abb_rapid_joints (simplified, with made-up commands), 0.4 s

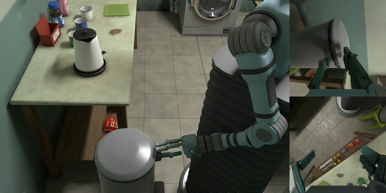R joints 70 0 46 0 -115 0, 553 -212 1126, 0 0 -100, 0 100 0, 120. L joints -35 0 77 -118 -49 39, 195 369 847, 70 67 -25, 33 0 94, 34. Torso joints 488. Camera -180 892 1779, 47 -53 -70, -74 -67 0
T_ROB_R: MoveAbsJ [69.6,0.0,45.5,0.0,-115.2,0.0], v10, fine, tool0;
T_ROB_R: g_MoveTo 119.9;
T_ROB_L: MoveAbsJ [-35.1,0.5,76.9,-117.7,-49.1,39.4], v10, fine, tool0;
T_ROB_L: g_MoveTo 33.9;
Set_torso [488.2];

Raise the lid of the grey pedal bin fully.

T_ROB_R: MoveAbsJ [69.7,0.0,45.4,0.0,-115.1,0.0], v10, fine, tool0;
T_ROB_L: MoveAbsJ [-44.3,2.0,102.0,-101.5,-44.0,18.4], v300, fine, tool0;
T_ROB_L: g_MoveTo 33.8;
